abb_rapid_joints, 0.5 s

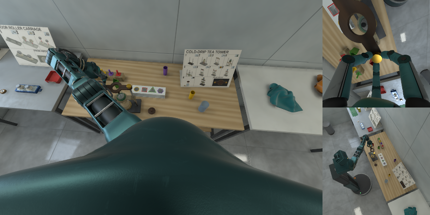R joints -50 65 30 -40 -104 -82, 500 391 292, 0 0 -100, -57 82 0, 25, tips 0 -19 153, 19 11 153, -18 11 152. Torso joints 770. Base. Camera 91 3 883, 43 2 -90, 6 -100 0
MoveAbsJ [-49.9,65.1,30.4,-40.0,-103.9,-81.9], vmax, fine, tool0;
g_MoveTo 25.1;
Set_thumb [0.0,-19.4,153.0];
Set_index [19.1,11.1,153.1];
Set_middle [-18.2,10.5,152.5];
Set_torso [769.6];
Set_base [0.0,0.0,0.0];

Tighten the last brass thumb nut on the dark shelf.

MoveAbsJ [-50.1,54.4,54.0,-39.9,-98.0,-109.2], vmax, fine, tool0;
g_MoveTo 43.5;
Set_thumb [0.0,-31.9,152.0];
Set_index [25.3,14.7,152.9];
Set_middle [-24.9,14.5,152.5];
